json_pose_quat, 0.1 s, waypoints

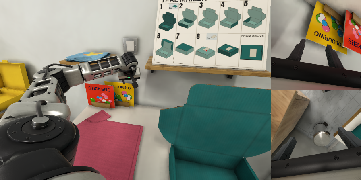R 312 -255 928, 0 0 -100, 0 100 0, 110. L 457 596 1001, 37 55 -75, -86 51 -4, 54. Base. Head 52 28. Camera 96 72 1281, 54 70 -47, 79 -61 0
{"right": {"position": [0.312, -0.255, 0.928], "rotation": [0.000, 0.000, 1.000, 0.000], "gripper": 0.110}, "left": {"position": [0.457, 0.596, 1.001], "rotation": [0.319, -0.468, 0.809, 0.158], "gripper": 0.054}, "base": [0.000, 0.000, 0.000], "head": [0.909, 0.488]}

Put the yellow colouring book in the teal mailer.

{"right": {"position": [0.312, -0.256, 0.928]}, "left": {"position": [0.454, 0.606, 1.006], "rotation": [0.316, -0.508, 0.783, 0.171]}, "base": [0.000, 0.000, -0.001], "head": [0.908, 0.489]}
